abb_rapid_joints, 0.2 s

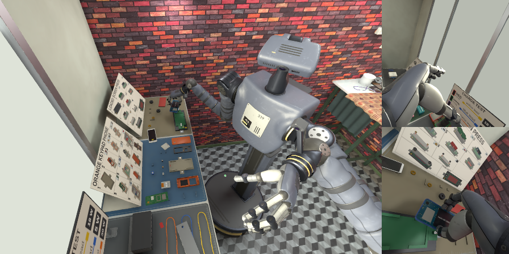R joints -19 8 75 123 33 -82 -14, 184 -607 958, 2 -9 -100, 71 -70 7, 42, tips 14 20 124, 23 75 125, 7 78 125, -10 43 57, -22 41 52. L joints 73 68 -33 144 -142 88 -60, 484 245 1409, 80 -46 -38, -58 -73 -35, 96, tips 15 12 123, 21 -106 124, 4 -106 125, -13 -107 122, -28 -104 102. Torso joints 800. Base. Camera 678 314 1805, -40 -57 -72, -83 56 1
T_ROB_R: MoveAbsJ [-19.3,8.0,74.9,123.0,32.7,-82.4,-14.4], vmax, fine, tool0;
T_ROB_R: g_MoveTo 42.1;
T_ROB_R: Set_thumb [14.2,19.8,124.0];
T_ROB_R: Set_index [23.1,75.3,125.1];
T_ROB_R: Set_middle [6.6,78.3,125.4];
T_ROB_R: Set_ring [-9.7,43.3,56.6];
T_ROB_R: Set_little [-21.9,41.2,51.5];
T_ROB_L: MoveAbsJ [73.0,67.8,-33.2,143.6,-141.6,88.1,-59.6], vmax, fine, tool0;
T_ROB_L: g_MoveTo 96.0;
T_ROB_L: Set_thumb [15.0,12.0,123.1];
T_ROB_L: Set_index [21.1,-105.6,124.2];
T_ROB_L: Set_middle [4.0,-106.2,125.3];
T_ROB_L: Set_ring [-12.6,-106.9,121.5];
T_ROB_L: Set_little [-28.1,-104.4,102.2];
Set_torso [799.6];
Set_base [0.0,0.0,0.0];

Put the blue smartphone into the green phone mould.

T_ROB_R: MoveAbsJ [-23.2,6.5,73.7,124.8,41.6,-84.3,-20.9], vmax, fine, tool0;
T_ROB_R: g_MoveTo 27.6;
T_ROB_R: Set_thumb [15.9,35.4,121.0];
T_ROB_R: Set_index [22.5,69.3,124.2];
T_ROB_R: Set_middle [6.3,69.0,123.2];
T_ROB_R: Set_ring [-9.9,42.7,57.2];
T_ROB_R: Set_little [-21.5,41.3,51.9];
